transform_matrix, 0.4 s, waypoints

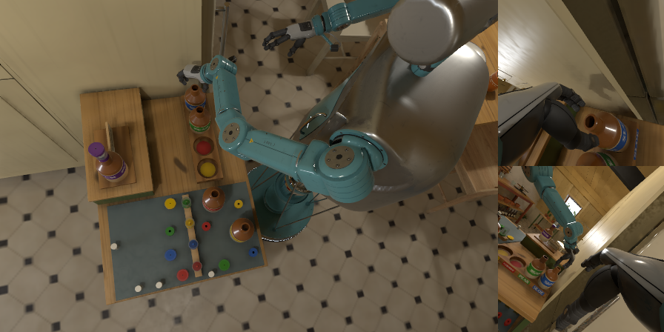R 354 -202 311, 33 34 -88, 62 63 48, 96, tips 15 -12 123, 21 106 124, 4 106 125. L 550 31 182, 1 1 -100, -99 -15 -1, 61, tips 15 -9 124, 24 -85 126, 6 -85 125. Base. Camera 165 535 1194, 4 -33 -94, -83 -54 15
right matrix: -0.713 0.617 0.333 0.354 0.701 0.625 0.342 -0.202 0.003 0.477 -0.879 0.311; gripper: 0.096; thumb: 0.015 -0.012 0.123; index: 0.021 0.106 0.124; middle: 0.004 0.106 0.125
left matrix: 0.153 -0.988 0.008 0.550 -0.988 -0.153 0.007 0.031 -0.005 -0.009 -1.000 0.182; gripper: 0.061; thumb: 0.015 -0.009 0.124; index: 0.024 -0.085 0.126; middle: 0.006 -0.085 0.125
base: 0.000 0.000 0.000

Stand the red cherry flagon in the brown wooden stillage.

right matrix: -0.713 0.618 0.333 0.354 0.702 0.625 0.342 -0.201 0.003 0.477 -0.879 0.311
left matrix: 0.207 -0.978 0.005 0.504 -0.978 -0.207 0.005 0.076 -0.004 -0.006 -1.000 0.216; gripper: 0.062
